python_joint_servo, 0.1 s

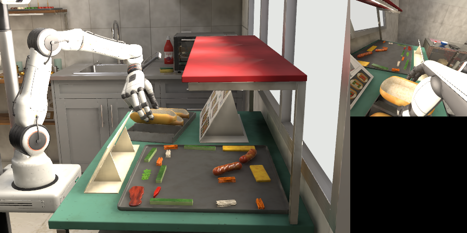R joints -49 10 98 -77 120 122, 490 224 97, 41 -9 -91, -20 -98 0, 84, tips 21 12 177, 34 118 178, 9 117 178, -15 61 79, -31 60 72. Torso joints 341. Base. Camera 720 -1406 540, -8 96 -27, 100 8 -2
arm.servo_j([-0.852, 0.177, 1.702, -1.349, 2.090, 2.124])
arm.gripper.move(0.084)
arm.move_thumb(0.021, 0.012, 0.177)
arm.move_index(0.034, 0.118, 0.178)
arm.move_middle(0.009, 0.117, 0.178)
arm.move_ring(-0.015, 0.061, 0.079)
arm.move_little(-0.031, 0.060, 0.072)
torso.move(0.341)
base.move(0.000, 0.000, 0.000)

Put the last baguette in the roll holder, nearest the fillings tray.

arm.servo_j([-0.851, 0.178, 1.719, -1.335, 2.066, 2.147])
arm.gripper.move(0.070)
arm.move_thumb(0.021, 0.022, 0.177)
arm.move_index(0.034, 0.112, 0.178)
arm.move_middle(0.009, 0.114, 0.177)
arm.move_ring(-0.014, 0.061, 0.079)
